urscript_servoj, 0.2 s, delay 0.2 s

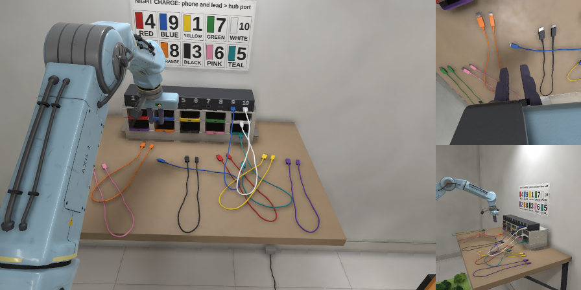R joints -17 46 1 69 -19 67 -20, 686 197 159, 13 4 -99, 33 -94 0, 19. Torso joints 537. Camera 15 -242 609, 78 27 -56, 36 -93 5
servoj([-0.2997, 0.8059, 0.0111, 1.2007, -0.3281, 1.1702, -0.3501])
rq_move(188)
set_torso([0.537])

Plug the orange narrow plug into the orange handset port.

servoj([-0.3321, 0.9584, 0.0054, 1.0532, -0.3208, 1.1587, -0.2961])
